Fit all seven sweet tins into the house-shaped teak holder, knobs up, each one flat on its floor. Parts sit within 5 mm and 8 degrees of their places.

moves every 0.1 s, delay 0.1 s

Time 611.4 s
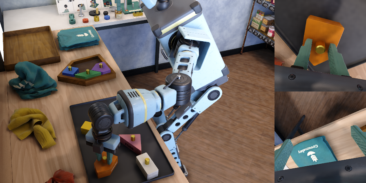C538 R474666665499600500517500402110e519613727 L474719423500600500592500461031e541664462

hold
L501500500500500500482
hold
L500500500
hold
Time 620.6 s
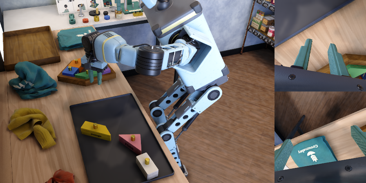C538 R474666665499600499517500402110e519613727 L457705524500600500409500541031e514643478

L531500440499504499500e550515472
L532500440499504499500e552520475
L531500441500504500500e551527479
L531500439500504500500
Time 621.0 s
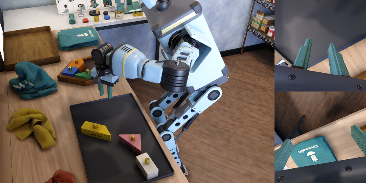C538 R474666665499600499517500402110e519613727 L471705499500600500412500547031e537651465

L531500439499504499500
L531500440499504499500
L530500441500504500500
L530500441500504500500
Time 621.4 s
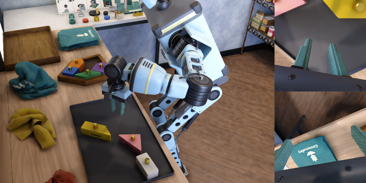C538 R474666665499600500517500402110e519613727 L485705474500600501415500552031e558663460

L531500440499504500500
L531500440499504500500
L531500439499504499500
L530500441500504499500
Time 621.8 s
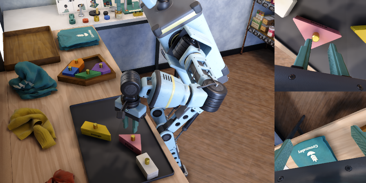C538 R474666665499600500517500402110e519613727 L499705448500600501418500558031e571670461

L528502445500504500500
L525504451499504500500
L518506463
L511507476499502500500
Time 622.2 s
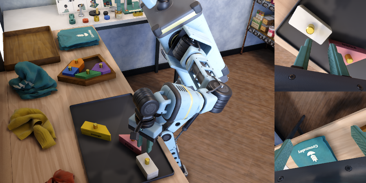C538 R474666665499600500517500402110e519613727 L511707427501600501422500562031e576672462

L504505488
hold
L499500500
hold
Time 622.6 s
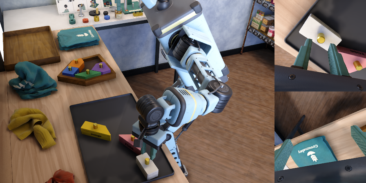C538 R474666665499600500517500402110e519613727 L513708422501600501422500563031e576672462

hold
hold
L499506500
L499512500
L499517500
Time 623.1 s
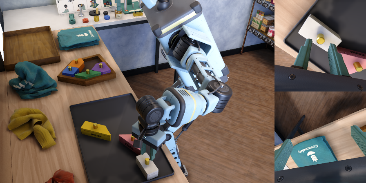C538 R474666665499600500517500402110e519613727 L513711422501600500422500563031e577672462

L499519500499501500500
L500517500
L500513500500500500500
L500507500
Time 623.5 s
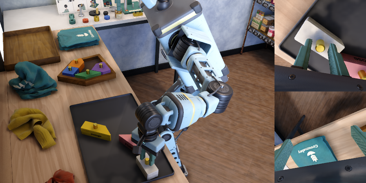C538 R474666665499600500517500402110e519613727 L513717422501600500423501564031e578672462

hold
L500500500
hold
L500500500500500500482
hold
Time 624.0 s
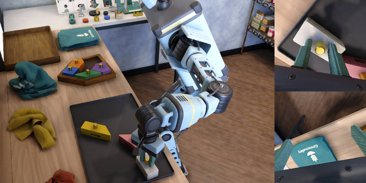C538 R474666665499600500517500402110e519613727 L513719422501600500423501564030e578672462

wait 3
L500500500500500500496
hold
hold
L500482500
L500464501
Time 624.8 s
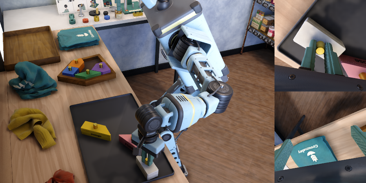C538 R474666665499600500517500402110e519613727 L513718422501600500423501564016e578672462

L497456508
L494458518
L489469533
L484480546
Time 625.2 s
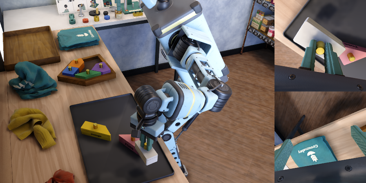C538 R474666665499600500517500402110e519613727 L511700427501600500423501564016e576670462

L480491556
L478497562
L477501565
L477501565501499500500
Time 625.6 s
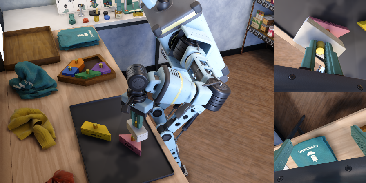C538 R474666665499600500517500402110e519613727 L502697451501600499423501564016e574669462

L477500565
L477500565
L477501565
Re501500500 L477501565e462483502
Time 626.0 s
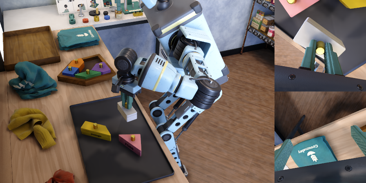C538 R474666665499600500517500402110e519613727 L492697478501600499422501563016e565666460

L477500565e457478505
L477499564e452478509
L477501565e448480513
L477500565e446480518
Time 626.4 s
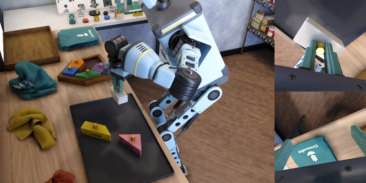C538 R474666665499600500517500402110e519613727 L482697505501600499422501563016e546658462

L477500565e445479524
L478500565
L477500566
L477500565
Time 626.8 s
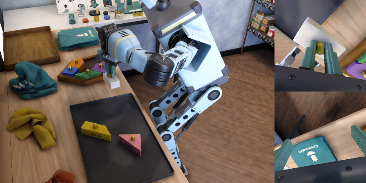C538 R474666665499600500517500402110e519613727 L472697533501600499422501563016e523649471

L477500564501499500500e452486544
L477500565
L478499564
L478500565
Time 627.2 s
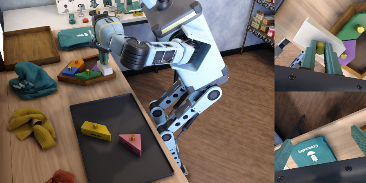C538 R474666665499600500517500402110e519613727 L461697560502600500422501562016e501644489

L477500564
L477500563
L479502559
L481504552e486499552
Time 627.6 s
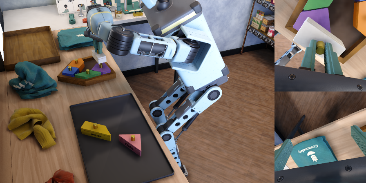C538 R473666665499600500517500402110e519613727 L452697587502600500422502562016e485643514

L485507539e491502540
L490511524
L495518510
L498520502
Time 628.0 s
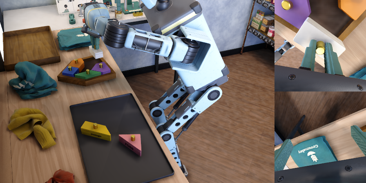C538 R474666665499600500517500402110e519613727 L446701602501600500422501562016e480644532

L500514500
L499504500
hold
L500500499
hold
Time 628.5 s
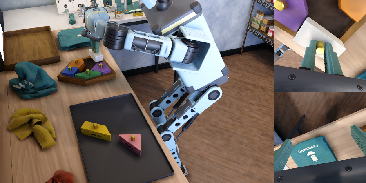C538 R474666665499600500517500402110e519613727 L446706602501600500422501562016e479647532

L500501499
L500503500
L500504500
L500505500
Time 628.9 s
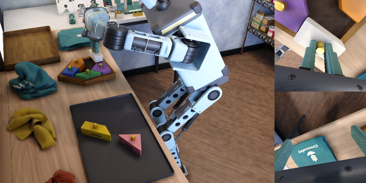C538 R474666665499600500517500402110e519613727 L446707601501600500422501562016e479647532

L500505500
L500506500
L500505500
L500505500
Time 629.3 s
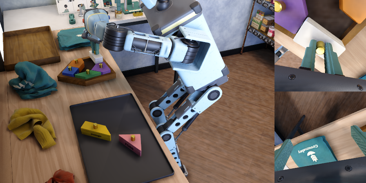C538 R474666665499600500517500402110e519613727 L446709601501600500422501562016e479649532

L500505501
L500506501
L500505500
L501505500
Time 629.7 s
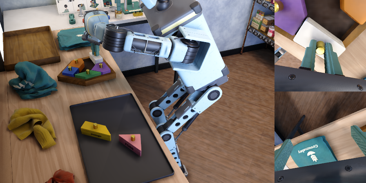C538 R474666665499600500517500402110e519613727 L446712602501600500422501562016e478650532

L501505500
L501506500
L501505501
L501505501
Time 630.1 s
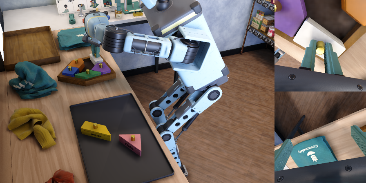C538 R474666665499600500517500402110e519613727 L446714602501600500422501562016e478651532

L500505500
L500505500
L500503500
hold
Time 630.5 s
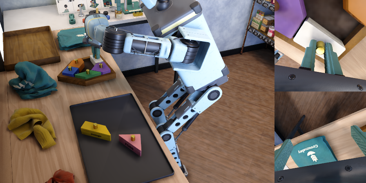C538 R474666665499600500517500402110e519613727 L446716602501600500422501562016e478652532

hold
L500501500500500500515
hold
hold
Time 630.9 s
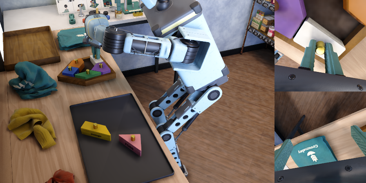C538 R474666665499600500517500402110e519613727 L446716602501600500422501562025e478652532

hold
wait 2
L500486500
L501474498
L503474492
